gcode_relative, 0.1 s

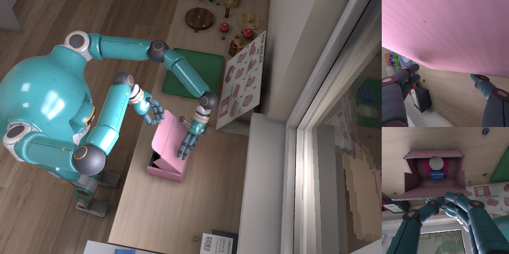R 463 25 1077, 47 6 -88, -3 100 5, 0, tips 0 -9 145, 12 7 147, -12 9 147. L 590 -7 927, -18 -64 -74, 20 72 -67, 100, tips 0 59 146, 12 -58 147, -12 -58 147. Base. Camera 725 -656 2234, -10 50 -86, 97 24 3

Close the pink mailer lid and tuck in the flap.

T2 G91 G1 X0.0 Y0.0 Z0.0 A0.0 B0.0 C0.0 S100.0
